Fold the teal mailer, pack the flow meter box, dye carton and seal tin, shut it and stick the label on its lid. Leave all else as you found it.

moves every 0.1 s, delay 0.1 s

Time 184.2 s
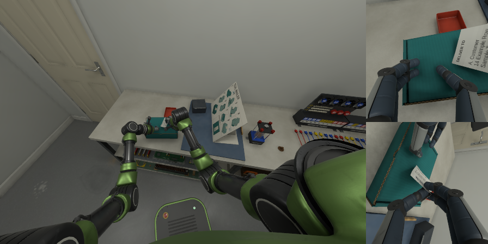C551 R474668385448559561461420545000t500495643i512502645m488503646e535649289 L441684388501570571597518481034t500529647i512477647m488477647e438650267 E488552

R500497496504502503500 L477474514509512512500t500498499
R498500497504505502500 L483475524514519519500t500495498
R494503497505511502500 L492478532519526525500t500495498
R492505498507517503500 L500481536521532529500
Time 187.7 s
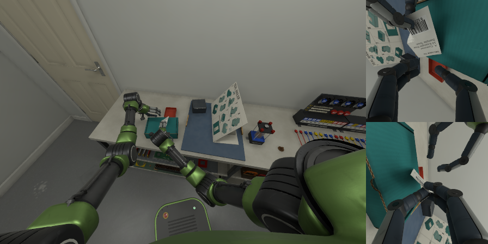C551 R466673384494529595499404529000t500495643i512502645m488502645e531652277 L453670404571568520429569516030t500524645i512477647m488477647e436623304 E488552

R500512499 L537506499
R500511499 L530509498
R500510500 L521512498
R500507500 L511512498
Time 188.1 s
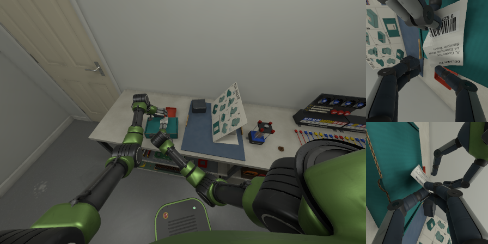C551 R465677384494529595498404529000t500495643i512502645m488502645e531652277 L464672404571568520429569516030t500524645i512477647m488477647e441624304 E488552

R500505500 L505510499
L501506499
hold
hold
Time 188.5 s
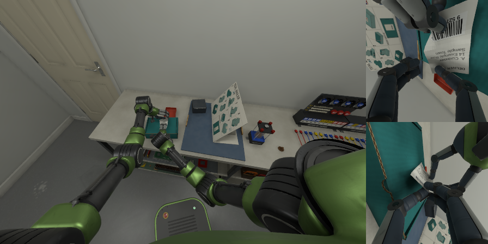C551 R465679384494529595498404529000t500495643i512502645m488502645e531651277 L466676404571568519429569516030t500524645i512477647m488477647e442624304 E488552

hold
R500498499t500503499i500497498m500497498 L499500499
Rt500501500i500499500m500499500 L498502498
R500497500t500498500i500502500m500501500 L497505498
